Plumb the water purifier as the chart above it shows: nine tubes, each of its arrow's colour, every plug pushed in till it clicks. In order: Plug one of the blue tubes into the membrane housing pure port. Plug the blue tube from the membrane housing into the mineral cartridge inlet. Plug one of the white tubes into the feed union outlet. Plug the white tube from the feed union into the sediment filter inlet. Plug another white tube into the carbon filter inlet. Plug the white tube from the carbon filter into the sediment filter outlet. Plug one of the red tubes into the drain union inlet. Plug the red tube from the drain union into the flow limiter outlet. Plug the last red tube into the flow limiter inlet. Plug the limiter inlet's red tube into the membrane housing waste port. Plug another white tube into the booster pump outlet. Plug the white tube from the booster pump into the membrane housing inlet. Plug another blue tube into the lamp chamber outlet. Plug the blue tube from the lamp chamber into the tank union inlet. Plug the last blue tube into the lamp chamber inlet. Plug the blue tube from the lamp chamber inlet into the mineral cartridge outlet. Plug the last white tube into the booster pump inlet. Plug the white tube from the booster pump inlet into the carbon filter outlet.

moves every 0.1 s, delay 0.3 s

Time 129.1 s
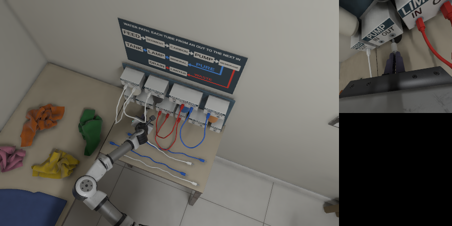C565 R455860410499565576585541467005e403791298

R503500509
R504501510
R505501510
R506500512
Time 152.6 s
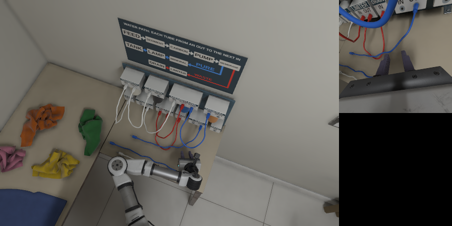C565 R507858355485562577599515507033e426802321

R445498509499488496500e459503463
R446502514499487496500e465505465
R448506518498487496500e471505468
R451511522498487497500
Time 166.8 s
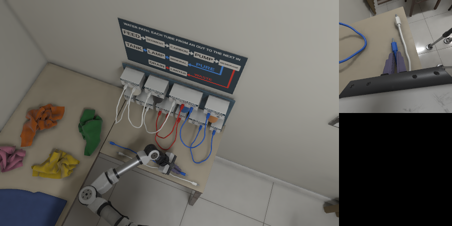C565 R505877333561575473459500409005e397835294

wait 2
R500495500500499500500
R500487500500497500500
R499476502500493500500
R498467504501489499500
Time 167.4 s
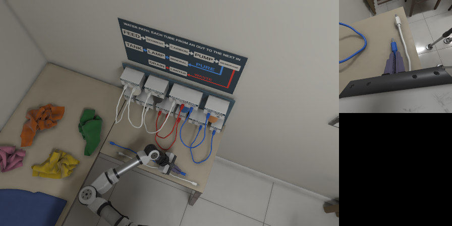C565 R505877333561575473459500409005e397835294

R496464507501485498500
R495468509501483498500
R495475510502482497500
R495482511503481497500
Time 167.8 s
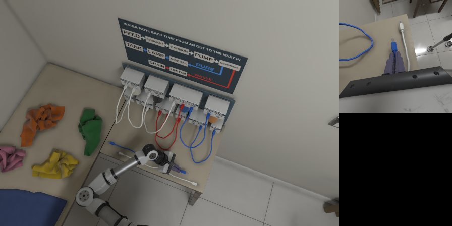C565 R505866334564574481471501404005e394828291

R494489511504481498500
R494494511504481498500
R496498512505481498500
R497501512505482499500
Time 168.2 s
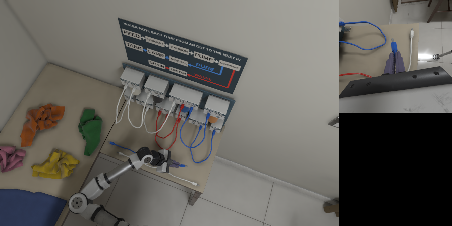C565 R502856338569572502498505400005e389823283

R497505512506482500500
R497508513507482500500e497488494
R499509513507482501500e501496502
R501510513507482502500e503507509
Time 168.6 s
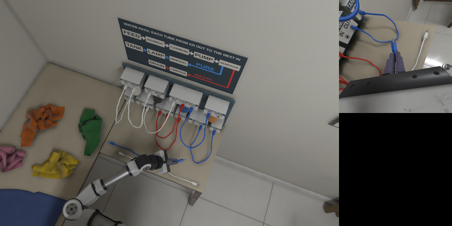C565 R501855343567570523522511403005e387818278

R502512514507482503500
R503512515507482503500
R505512515507483504500
R507512516507483506500
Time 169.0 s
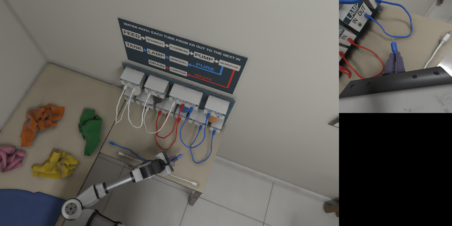C565 R500859348557568546546520414005e387816279

R509511518507482507500
R511510520507482507500
R515507523507483508500
R519503527506483510500
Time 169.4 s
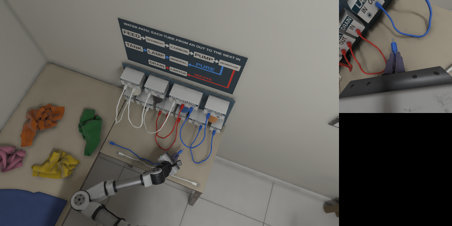C565 R502864355539565565564532430005e393827290

R523496533504483510500e559493552
R525489538503485509500e560484545
R522484538502488507500e550473534
R517484533500491505500e538471523
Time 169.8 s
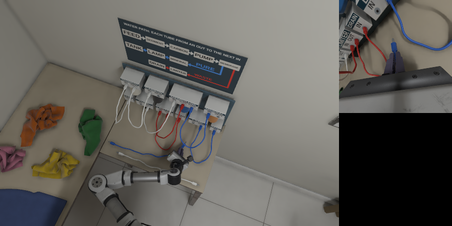C565 R510867366510561579576547454005e417831315

R510488525500494502500e522483512
R504494516e512494505
R500499508500499500500
R500500502
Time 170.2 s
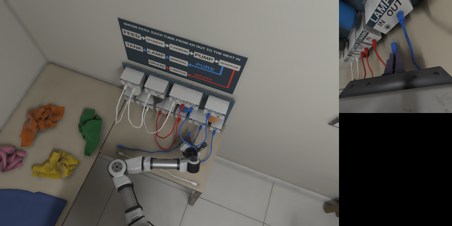C565 R518861381491560580578554468005e434822326

hold
hold
hold
R502500503501499500500
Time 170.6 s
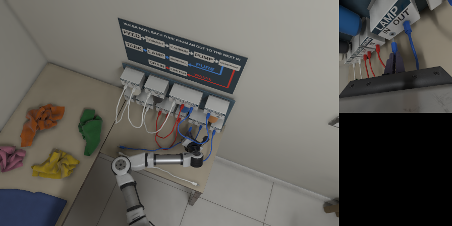C565 R518860384490560580578554469005e435821327

R503500505
R504501507501499500500
R503500508
R504500509
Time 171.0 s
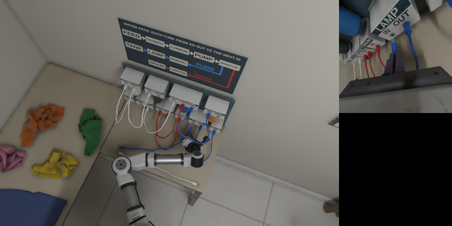C565 R519860385489559580578555471005e436821327

R504500510
R505500510
R505499512
R505499514
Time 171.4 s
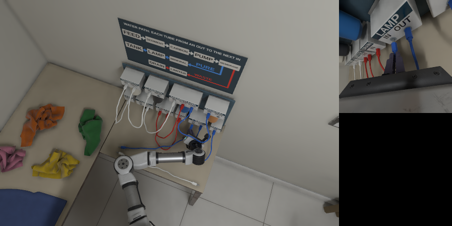C565 R521861389488559580579555471005e438821328

R504500515
R504501513
R503501511
hold
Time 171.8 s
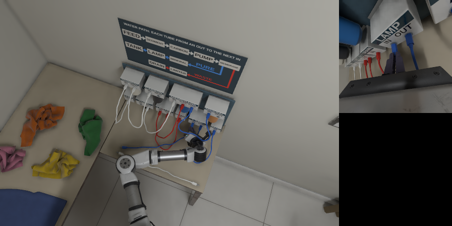C565 R522860392488559580578555471005e441821329

R502502511
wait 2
R499502504
R497502499502501499522
R498502499
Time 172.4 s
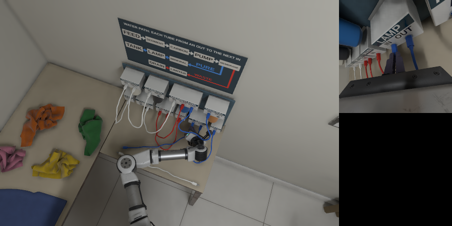C565 R522860392487560579578555471005e441821329

R499501500
hold
hold
hold
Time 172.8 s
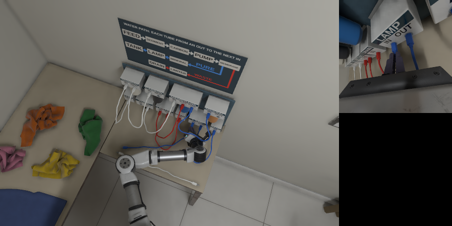C565 R522860391488558580579555472009e440821329

R500500499
R501499495500499500500
R502498488500497499500
R506499476500495498500e510487504
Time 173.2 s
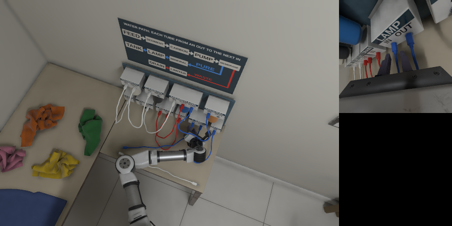C565 R522861391489558581579555472027e439821328

R509502464501492498500e518476506
R509504454501489496500e525471506
R507507449501486493500e528474506
R501506451500484492500e526476504
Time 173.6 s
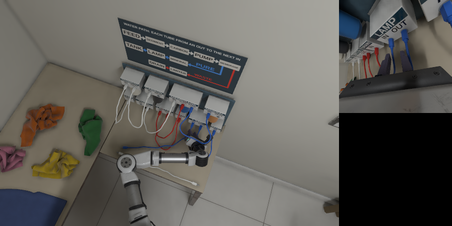C565 R523860384485558580581553476027e441820329

R494502456501483491500e521477502
R485501462501483491500e511480499
R478498468501483490500e500480497
R472495474501483490500e493475494
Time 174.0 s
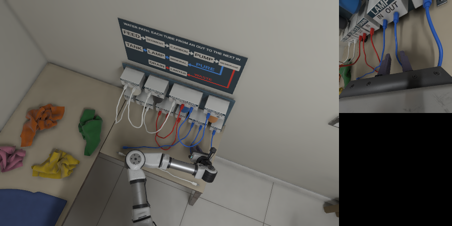C565 R525862363475559577589545494027e451808331

R468493479501482490500e488470491
R463491485501482491500e481467487
R458490489502482491500e473474485
R454490493502482491500
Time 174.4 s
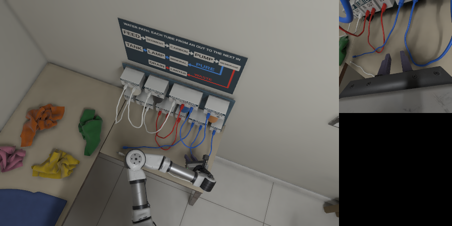C565 R514861350465561571593530521027e451796329

R452491497502481492500
R450491501502481493500
R448492504502481493500
R446494507502481493500
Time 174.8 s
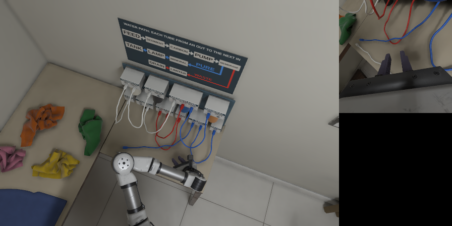C565 R497857346457564563589518542027e441789324

R446497511502481494500
R446501515502481495500
R447505518502481496500
R450512521502482497500
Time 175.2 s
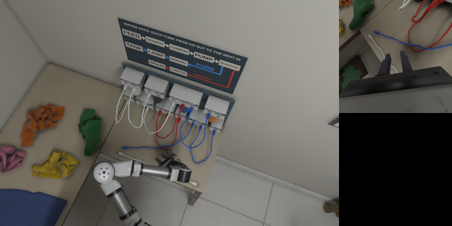C565 R472854349447568550573507568027e417788311

R455518523501483497500
R465524524501485498500
R475526521501488499500
R486521515500493500500e503510507
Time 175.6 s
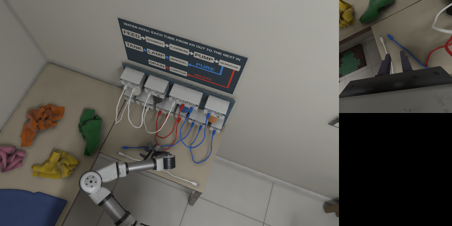C565 R453858356439570538554502584027e408791304

R494513509500496500500e505501506
R498506504e505498504
hold
hold
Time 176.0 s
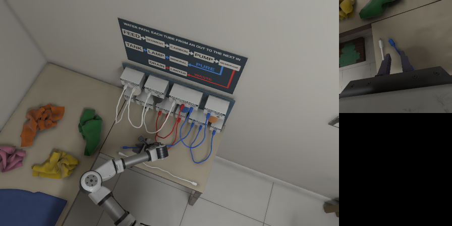C565 R443868365435571528540501592027e407797305

hold
R498502502
R494504503
R487508505
R482511507500500499500
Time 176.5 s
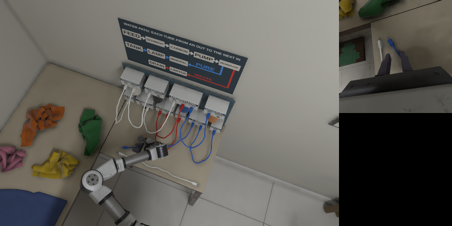C565 R443868365435571528540501592027e408796305

R481515507
R484517505
R490514504500501500500
R495509502
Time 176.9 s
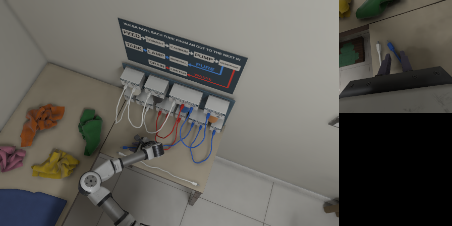C565 R437872367436571528540500592027e406798304

R499504501
hold
hold
R500500500500500500474
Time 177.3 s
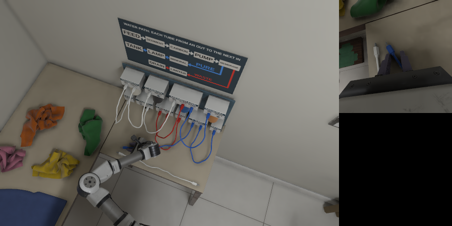C565 R433877369436571528540500591027e404800303

hold
hold
hold
hold
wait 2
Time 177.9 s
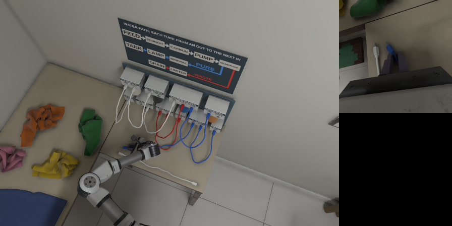C565 R433877369436571528540500591005e404801303

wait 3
R502496499500501500500
R504489498500503500500
R509479496500506500500
R515471494500508500500
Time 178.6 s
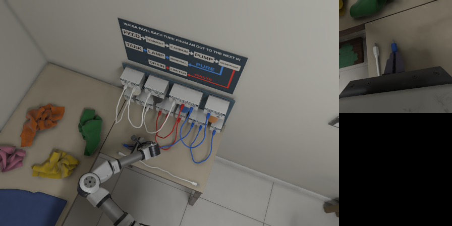C565 R433877369436571528541500591004e404801303

R523465491500511501500
R530462489500514501500
R535462488501515501500
R537463488501515501500
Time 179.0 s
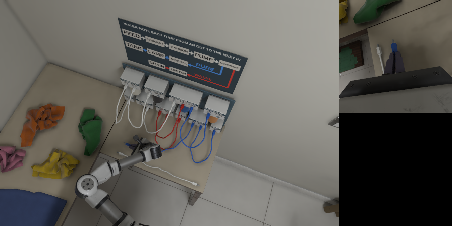C565 R438867367439571534549500587004e403795300

R539465488500516501500
R541466488500516501500e503496502
R542466489501516500500e505503506
R542468490501516500500e509495506
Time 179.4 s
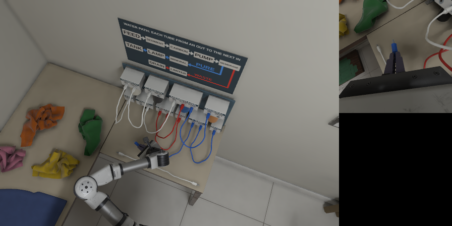C565 R456849361449570550570501571004e406783297

R543468491501516501500
R544468491501516501500
R546470492500516500500
R547471493500517500500e516499515
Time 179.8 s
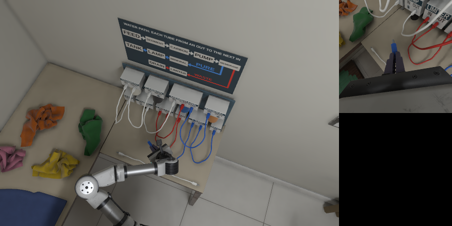C565 R474835356461569562585500553004e410781300

R547472494501517500500e517508520
R548473495501517500500e520504519
R550474497501517500500
R551475499500517500500
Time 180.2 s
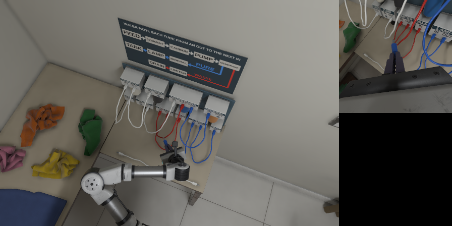C565 R494822353477568570595501530004e417779306

R551477502500518500500
R552480505500519499500e526513522
R552486510500519499500e526520524
R551493516500518500500e525515520
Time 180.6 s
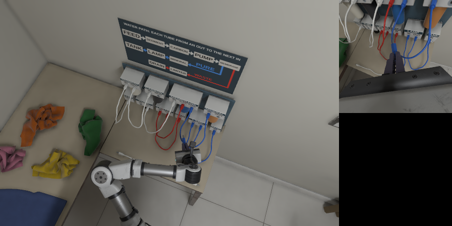C565 R512813352493568573600501509004e425777311

R546500524500517500500
R540508531499516500500
R530513534499513500500
R520513531499510499500
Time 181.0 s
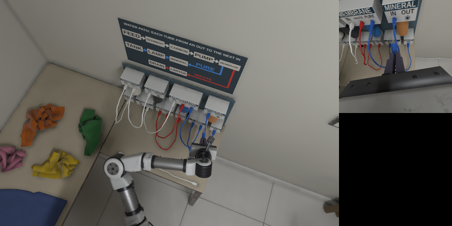C565 R537808359515568571598501479004e439783321

R511508523500506499500
R505505515500503500500
R502502507
hold
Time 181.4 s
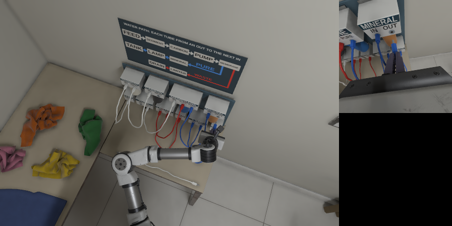C565 R546812371525570567594500465004e443788325

hold
hold
hold
hold
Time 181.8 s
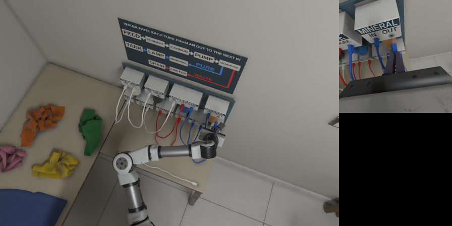C565 R547813373526570567593501463004e444790325

R500500503501501499500
R501500506
R502500508500501500500
R503500509
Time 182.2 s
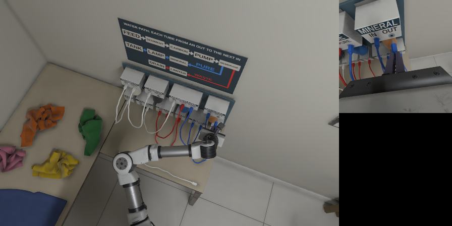C565 R547813373526569567593501463004e444790325

R503500509
R504500510
R504500510
R504500513
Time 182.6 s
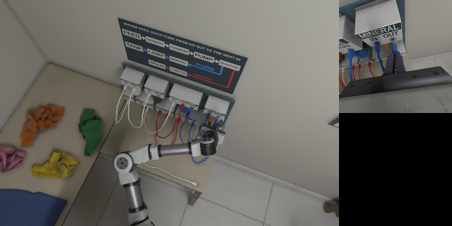C565 R548813377527569567593500462004e445791326

R504500514
R505500515
R504502513
R503502512502500499500
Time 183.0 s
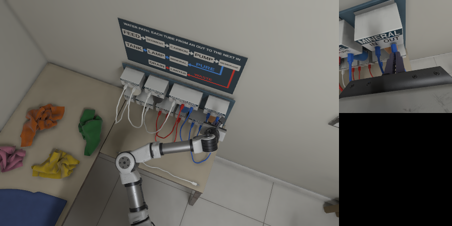C565 R549813380527570566593500462004e446791326

R503502512
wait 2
R501502505
R499502499502500499515
R499502498
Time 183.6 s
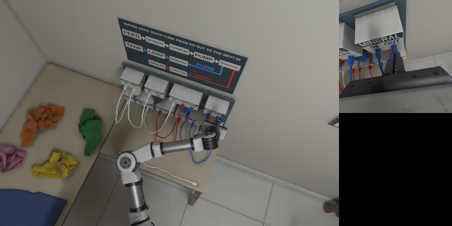C565 R550812381527570566592501462004e448791327

hold
hold
hold
hold
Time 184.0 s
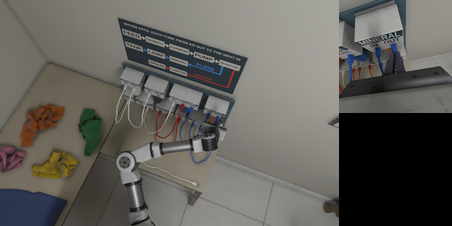C565 R550813381527569567592500462004e447791327

R499499499
R498497496500499500500
R495493491500497500500
R489487484500494500500
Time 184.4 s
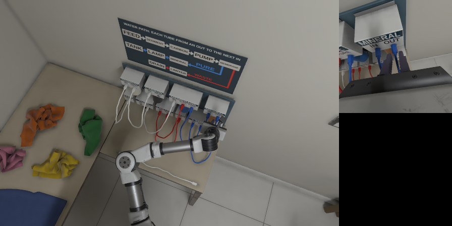C565 R550813381527569567592500462019e446791326

R482482477500491500500
R471482471500487500500
R461487468500484500500
R453496471500482500500
